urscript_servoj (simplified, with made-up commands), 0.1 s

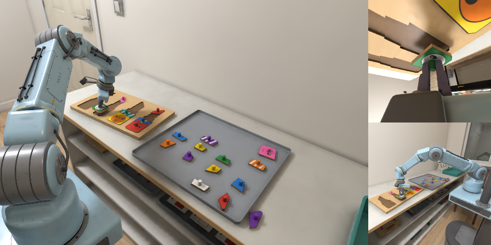R joints -54 65 -25 67 28 73 29, 499 484 66, -23 24 -94, -57 -82 -6, 11. Torso joints 518. Base. Camera -11 -458 637, 64 54 -55, 66 -75 4
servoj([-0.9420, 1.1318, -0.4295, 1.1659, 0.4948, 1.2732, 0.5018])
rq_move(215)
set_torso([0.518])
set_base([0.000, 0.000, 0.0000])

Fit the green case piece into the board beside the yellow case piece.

servoj([-0.9406, 1.1380, -0.4237, 1.1756, 0.5087, 1.2533, 0.4994])
rq_move(254)
